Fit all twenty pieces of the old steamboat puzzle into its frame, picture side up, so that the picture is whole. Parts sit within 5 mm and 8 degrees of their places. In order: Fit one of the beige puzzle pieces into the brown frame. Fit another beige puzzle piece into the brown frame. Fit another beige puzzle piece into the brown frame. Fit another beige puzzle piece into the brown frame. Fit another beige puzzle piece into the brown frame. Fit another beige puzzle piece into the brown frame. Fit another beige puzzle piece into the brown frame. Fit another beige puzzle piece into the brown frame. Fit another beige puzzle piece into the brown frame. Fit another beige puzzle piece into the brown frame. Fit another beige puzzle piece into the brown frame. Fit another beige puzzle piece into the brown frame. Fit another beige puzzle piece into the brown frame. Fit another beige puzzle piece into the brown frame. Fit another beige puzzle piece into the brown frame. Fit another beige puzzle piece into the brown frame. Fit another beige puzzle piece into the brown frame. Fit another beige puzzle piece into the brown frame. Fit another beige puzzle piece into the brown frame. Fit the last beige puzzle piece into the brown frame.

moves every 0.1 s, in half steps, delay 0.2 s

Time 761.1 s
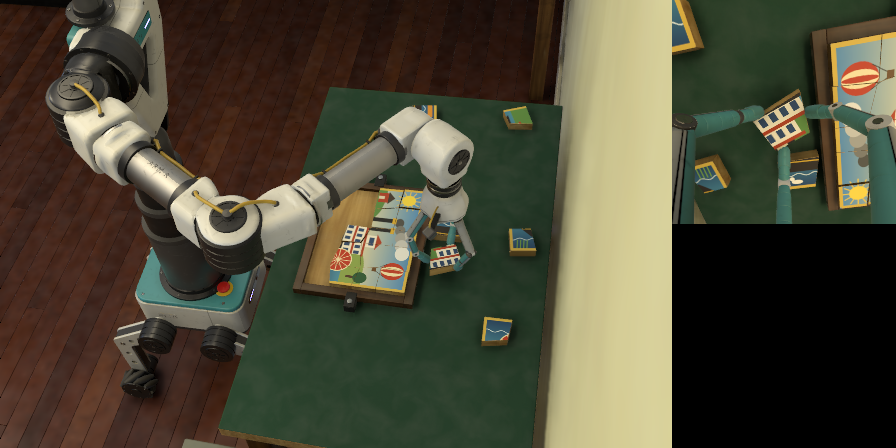C551 R522824486501600500439500580053t500467699i528517699m471517700e437749448

R431492558502592501500
R426496561502598501500e481504482
R425496563500600503500
R423496562500602503500m507495498
R424498565502602501500
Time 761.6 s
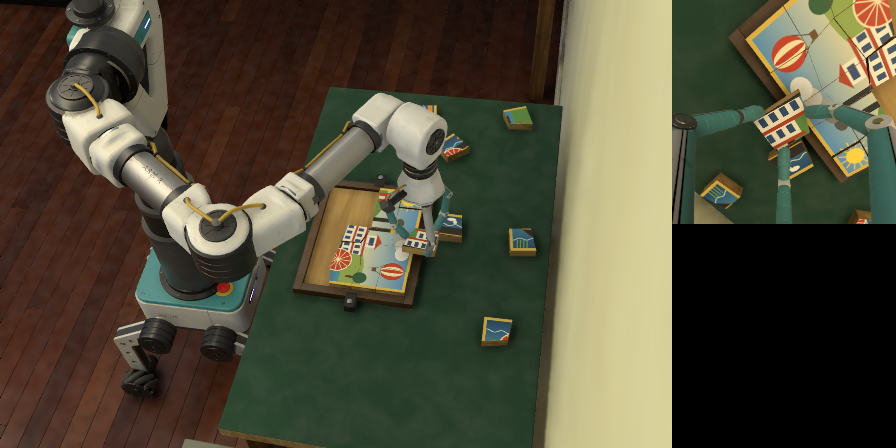C551 R511822495501600500487500599053t500467699i528517699m471517700e433750444

R425498563500602500500
R425498563500602500500
R425498563502604501500e494508495
R425500563502602501500e495506496
R431504558502594501500
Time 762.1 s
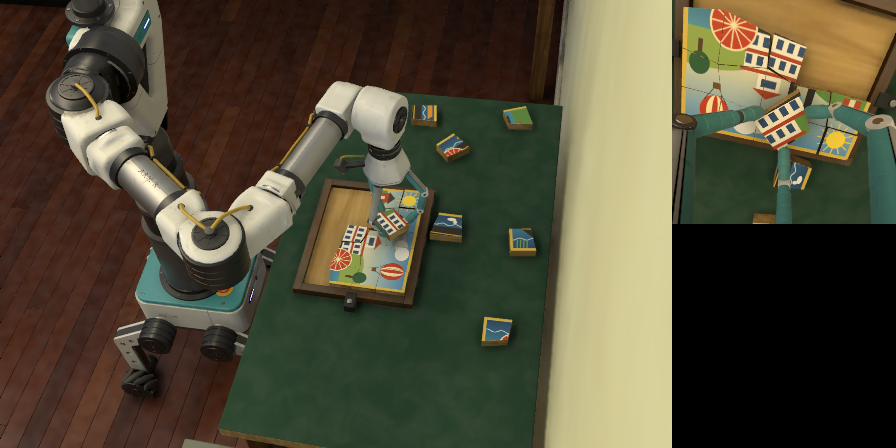C551 R496821507501600500554500584053t500467699i528517699m471517699e431752442

R439508551502582501500
R453514540502562501500
R468514528502544501500
R480512515500526503500
hold
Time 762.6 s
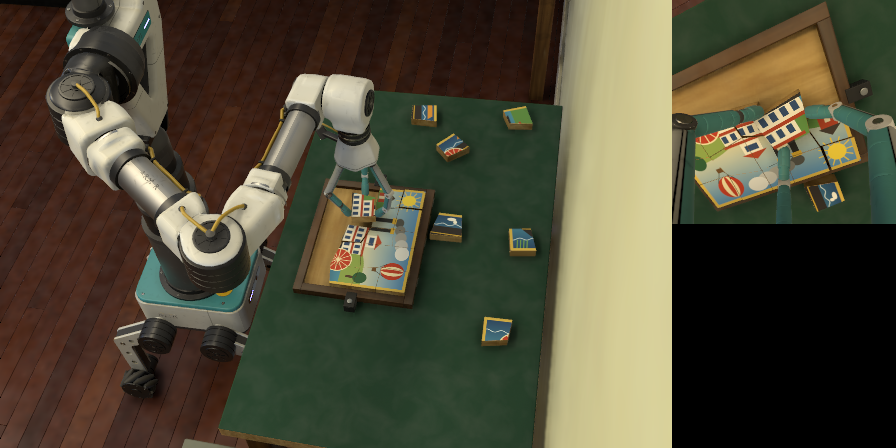C551 R483823518500600500592499538053t500467699i528517699m471517699e430754442

hold
R498498503
hold
hold
R497508500496500492500
R497518498496498486500i494496499m506494499
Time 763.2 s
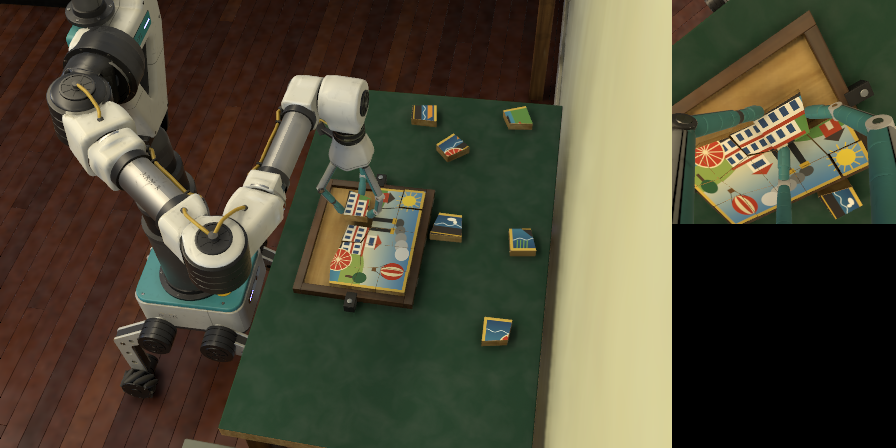C551 R481825519499600501596501527053t500467699i528517699m471517699e431755443

R495526493493498477500
R495524491494498472500
R498518493496500476500
R502508494497500485500t500504499i496497499m505496498
Rt500501500i499499500m502499500
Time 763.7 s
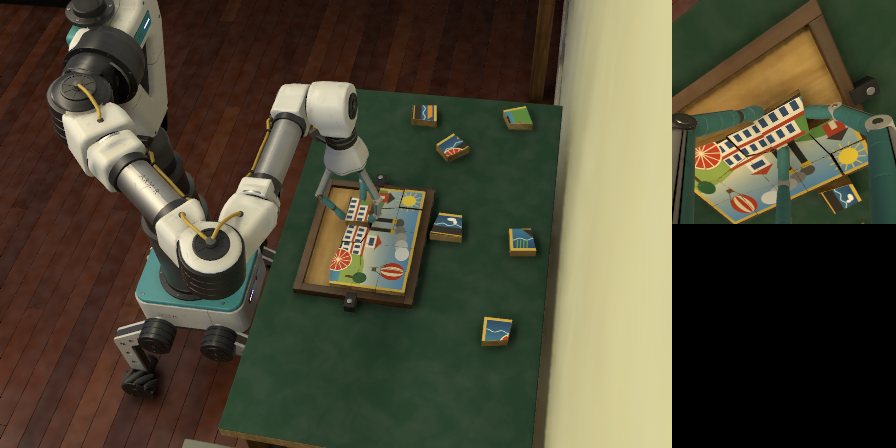C551 R481828518509600498596492528053t500467699i528517699m471516700e428757441

R503500500498500496500t500499500i501500500m499500500
Rt500499500i501501500m499501500
Rt500499500i502502500m498501500
Rt500498500i502502500m497501500
Rt500497500i503502500m497501500
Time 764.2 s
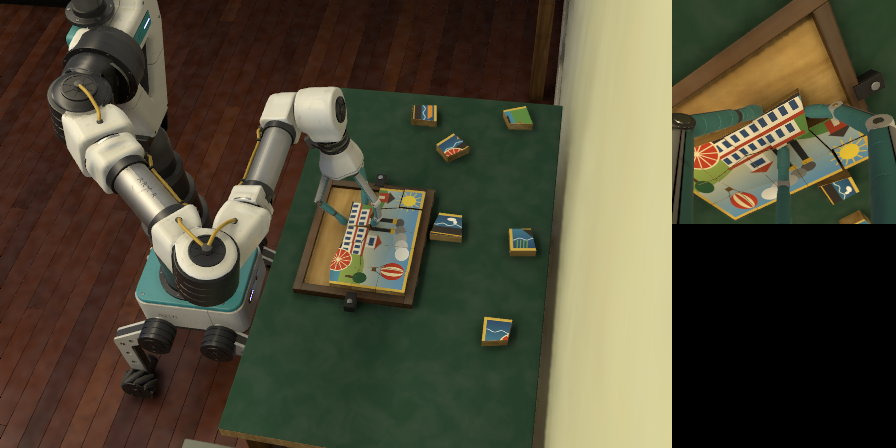C551 R482829517516599496595486528056t500465700i530517700m470517700e426759440

Ri502501500m498501500
Rt500499500
Rm500501500
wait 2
R498488503
R498476503
R500466503
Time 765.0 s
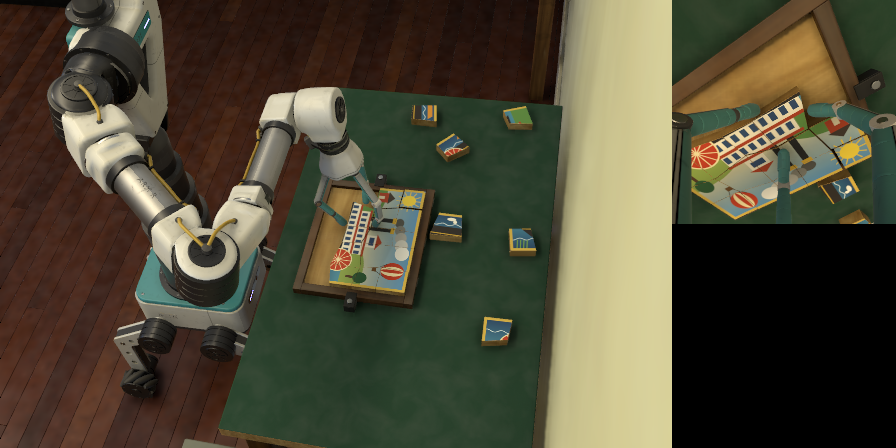C551 R482830517516599496595485528063t500462700i532519699m467519699e426759440

R499456502500500503500
R500426503502500507500e507456498
R502396501503500510500e512440501
R503408502504500518500e515444504
R503442502504500524500
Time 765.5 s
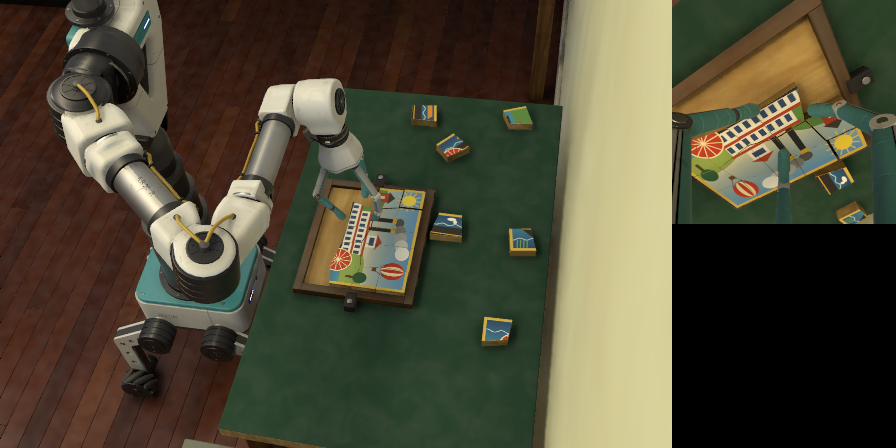C551 R482823517515599497595486528063t500462700i532519699m467519699e427756440

R503476502504500524500
R502492501504500518500
hold
R499496502502500504500
hold
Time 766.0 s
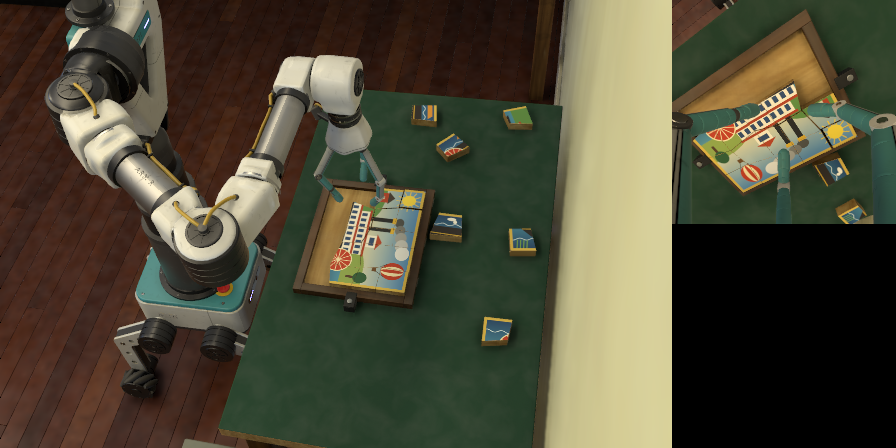C551 R482812517502600499596498528063t500462700i532519699m467519699e430748442

hold
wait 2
R499500502
Re496496499
Re494492501
R498500503e492486501
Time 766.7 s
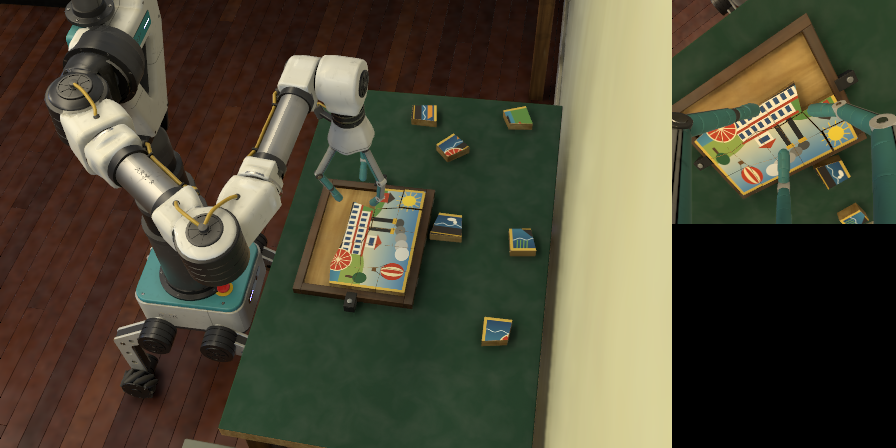C551 R482812517500600500596500528063t500462700i532519699m467519699e430748442

Re492484501
Re490482503
Re488478503
Re488474503
Re488474503
